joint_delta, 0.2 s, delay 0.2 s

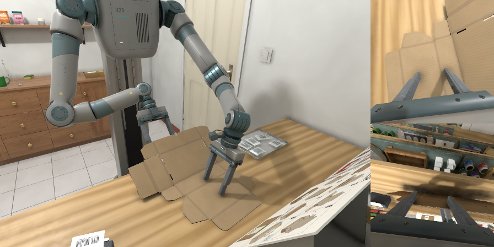R joints 22 22 -78 122 -17 -96 75, 445 -35 95, 70 1 -71, -2 100 0, 100. L joints 49 10 -55 50 60 -73 118, 683 52 19, 0 -31 -95, -100 -1 1, 80. Torso joints 904. Base. Camera 1107 -373 567, -74 50 -45, 55 83 2

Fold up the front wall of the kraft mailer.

R596479583464622500441500 L493503498506496507503501
